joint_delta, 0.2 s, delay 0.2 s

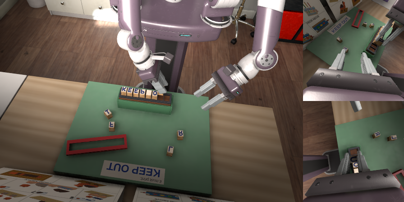R joints -14 5 55 92 61 34 52, 383 6 153, 2 51 -86, 100 -3 0, 25. L joints 18 -2 71 79 68 51 44, 443 144 181, 31 -66 -69, -90 -43 0, 48. Torso joints 697. Base. Camera 899 -1 765, -59 -3 -81, -13 99 5

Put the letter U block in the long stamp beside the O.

R498513501488496505490496 B500500500
